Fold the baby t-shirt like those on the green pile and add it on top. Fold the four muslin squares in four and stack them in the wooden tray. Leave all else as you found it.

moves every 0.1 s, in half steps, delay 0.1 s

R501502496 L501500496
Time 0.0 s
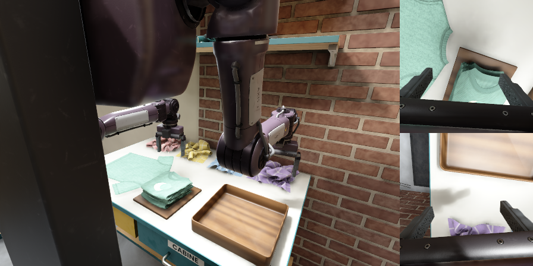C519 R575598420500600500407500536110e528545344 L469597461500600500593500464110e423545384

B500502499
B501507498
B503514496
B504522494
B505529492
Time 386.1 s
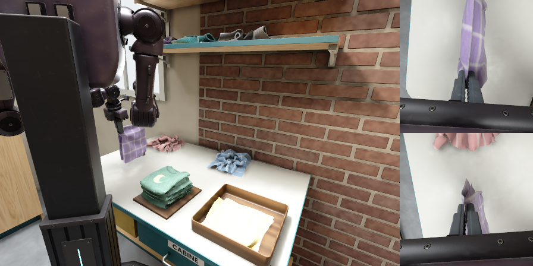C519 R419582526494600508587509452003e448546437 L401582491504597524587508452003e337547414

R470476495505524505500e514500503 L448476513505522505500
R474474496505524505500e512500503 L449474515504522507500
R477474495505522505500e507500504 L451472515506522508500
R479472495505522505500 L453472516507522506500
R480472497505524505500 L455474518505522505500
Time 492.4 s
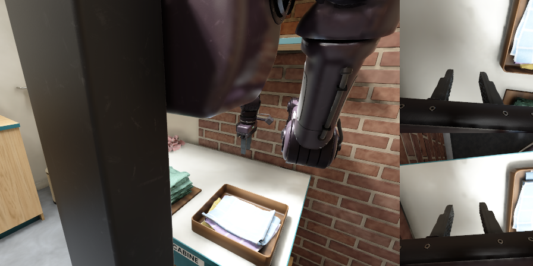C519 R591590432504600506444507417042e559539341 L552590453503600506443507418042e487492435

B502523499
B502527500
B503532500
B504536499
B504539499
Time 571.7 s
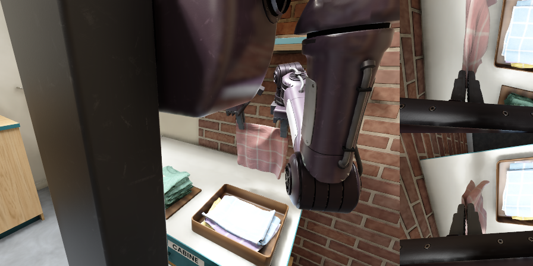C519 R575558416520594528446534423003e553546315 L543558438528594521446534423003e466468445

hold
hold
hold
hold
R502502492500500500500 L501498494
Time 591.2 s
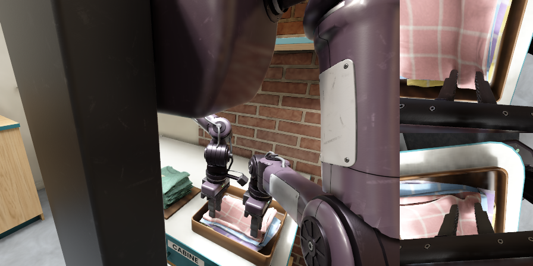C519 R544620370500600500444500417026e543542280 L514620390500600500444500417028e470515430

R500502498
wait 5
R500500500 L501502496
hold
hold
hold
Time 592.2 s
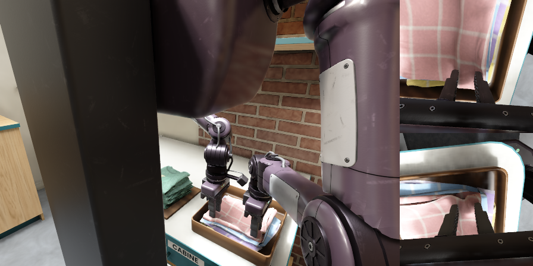C519 R544620370500600500444500417026e543542280 L514620390501600500444500417025e469515430

R500504498
R500508498 L501508496
R500512500 L501514496
R502512500 L502514499
R502512500 L502514499
R500514500e513510525 L500514498
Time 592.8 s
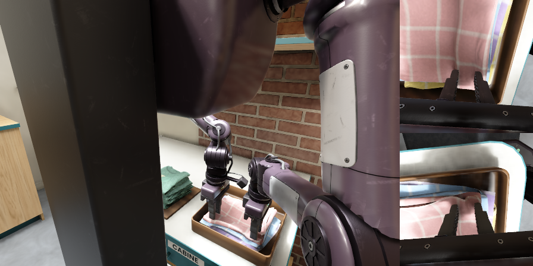C519 R544622370500600500444500417026e543542280 L514622390501600500444500417025e470516430

R500514500 L500514498
R500512500 L502514499
R502512500 L502514499
R502512499 L502514499
R502514500 L500516498
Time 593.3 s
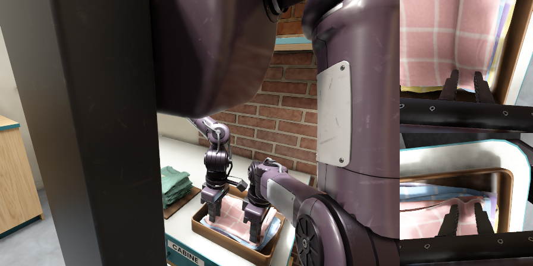C519 R544625370500600500444500417026e542543281 L515625390501600500444500417025e470517429

R500514500 L500516498
R500512500 L500516498
R502514499 L500516498
R502514499 L502516499e476488517
R502514499 L502514499
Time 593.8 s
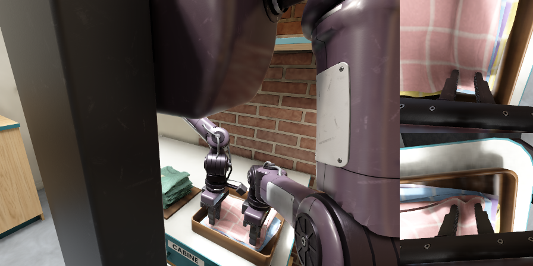C519 R544628370500600500444500417026e542543282 L514628390500600500444500417025e470518428

R503502495500500500500 L503500497
R503498497 L501498496
hold
hold
hold
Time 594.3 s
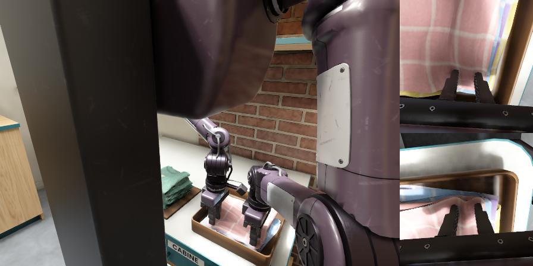C519 R544628370500600499444500417026e543543282 L514628390500600500444500417025e471518428

R500502498
R500502500 L500502498
R500492500502500500500 L500492500
R500476500 L502478500
R500460500 L502462499
R502446500501500502504 L502450499501500502504
R502442499 L502444500
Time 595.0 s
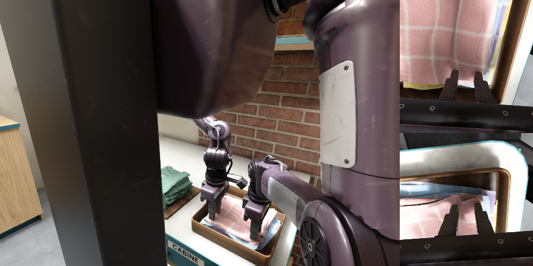C519 R544621370501600500444501417026e543543280 L514621390500600500444500417025e470516430

R504442501500500502511 L501442502500502500512
R511446505 L504446507
R516448512502500500511 L507450516500500502509
R524452520 L511454525
R535456527500500502508 L517456535500500500508
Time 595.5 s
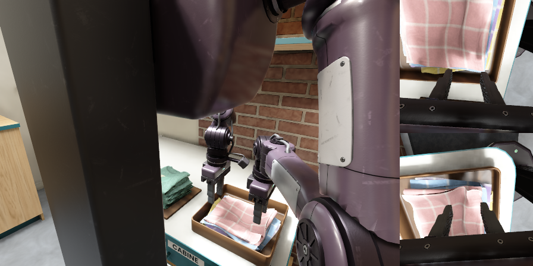C519 R546605371500600501444501417045e540542278 L515605394500600500443500418046e468509435

R537460533 L521460542
R539462538500500500508 L523464544501500502508
R539464536 L523466544e457456527
R539466534502500500507 L523466542500500500507
R537468533 L524468540
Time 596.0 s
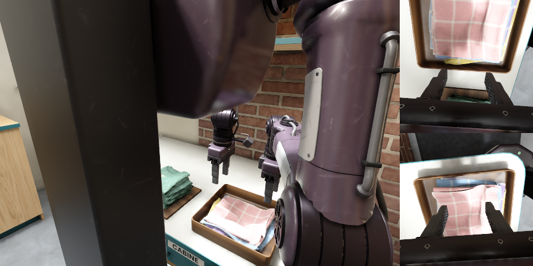C519 R557594381500600500444500417067e539545288 L520594406500600500443500418068e468501439

R537468535501500502508 L524472540500500500507
R537470537 L525474545e460456522
R538474540500500500504 L528474548500500500504e466450521
R535480535 L526480539e463464516
R527486527 L520486527
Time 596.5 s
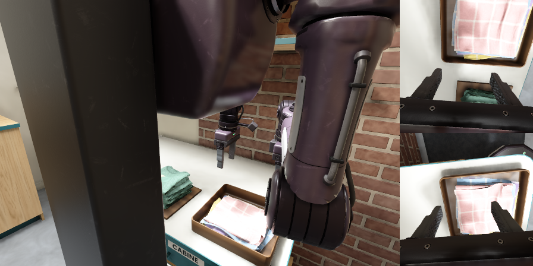C519 R567586391500600500444500417080e540547302 L526586419500600500443500418080e469491442

R515492514 L511492515
hold
hold
L503502497
hold
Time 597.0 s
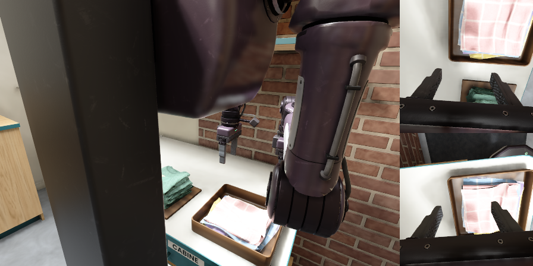C519 R569584394500600500443500418080e542547307 L528584422500600500443500418080e470489442

hold
hold
hold
hold
hold
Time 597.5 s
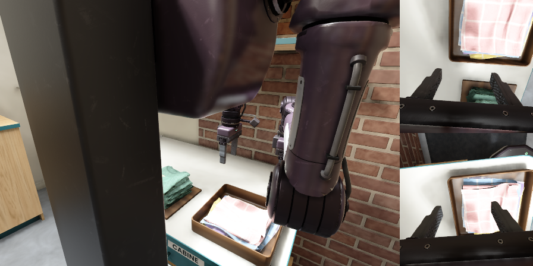C519 R569584394500600500443500418080e542547307 L528584422500600500443500418080e470489442

hold
hold
hold
hold
hold
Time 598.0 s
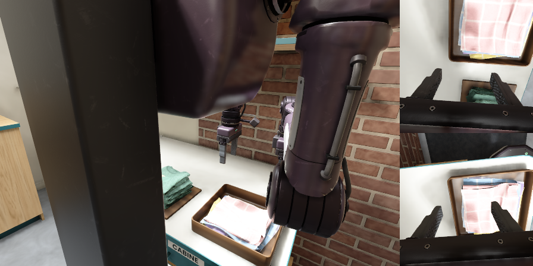C519 R569584394500600500443500418080e542547307 L528584422500600500443500418080e470489442

done
